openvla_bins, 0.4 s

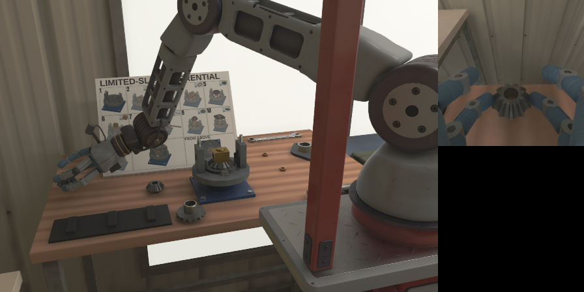R -399 79 983, -87 49 -6, -26 -35 90, 70, tips 18 -43 146, 18 43 147, -18 29 148, -18 -29 149. Base. Camera 496, -2 -93 -37

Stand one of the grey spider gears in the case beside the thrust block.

172 94 119 144 167 66 142 128 128 128 128 128 128 128 128 128 128 128 128 128 128 128
